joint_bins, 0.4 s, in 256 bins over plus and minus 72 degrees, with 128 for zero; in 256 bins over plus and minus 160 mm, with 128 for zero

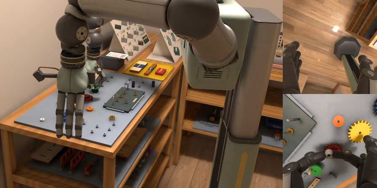R joints 91 55 -106 108 -73 -5 113, 491 -293 91, 3 2 -100, 87 49 4, 12, tips 0 -17 128, 23 79 145, 0 12 130, -23 79 145. L joints 151 59 -141 113 -84 27 -138, 447 392 326, 0 0 -100, 0 -100 0, 126, tips 0 76 145, 23 -74 147, 0 -74 147, -23 -74 147. Torso joints 788. Base. Camera 292 1231 806, -2 -90 -43, -100 -1 6

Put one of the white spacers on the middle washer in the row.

125 153 128 154 126 118 149 0 128 128 128 128 128 128 128 128 128 128 128 128 128 128 128 128 128 128 128 255 128 128 128 128 128 128 128 128 128 128 128 128 128 128 128 128
